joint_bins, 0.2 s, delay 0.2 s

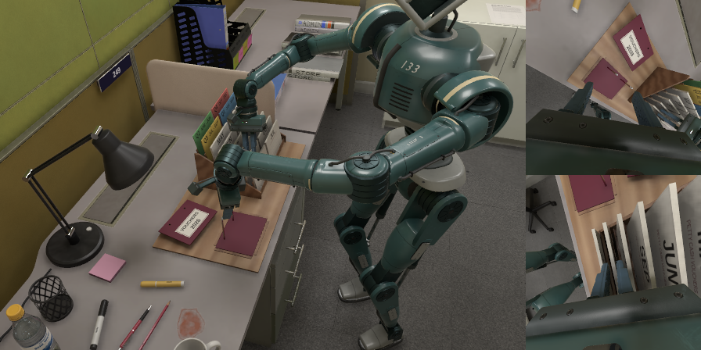R joints 46 53 -59 95 81 -72 -24, 462 -228 136, 4 36 -93, 84 -52 -16, 13. L joints 85 20 -94 59 -78 67 -145, 606 76 229, 8 -34 -94, -3 -94 33, 70. Torso joints 468. Base. Camera 703 883 1047, -18 -72 -67, -96 26 -2

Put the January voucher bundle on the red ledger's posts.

127 127 128 126 129 128 126 31 128 128 128 128 128 128 128 162 128 128 128 128
